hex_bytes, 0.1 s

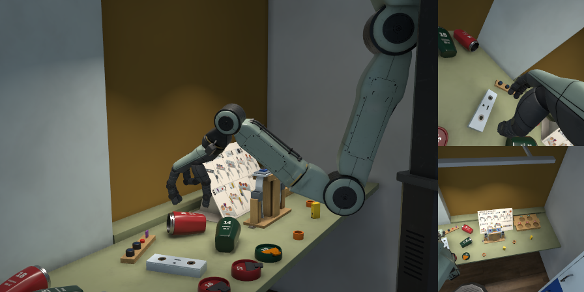R -82 332 1152, 4 100 9, -90 0 44, 72, tips 19 10 149, 31 101 150, 8 102 150, -13 49 80. Base. Camera 1327, 0 16 99, 100 1 0

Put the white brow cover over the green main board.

8028048077DB8146A05F7800800800800800800800800800800800800800800800
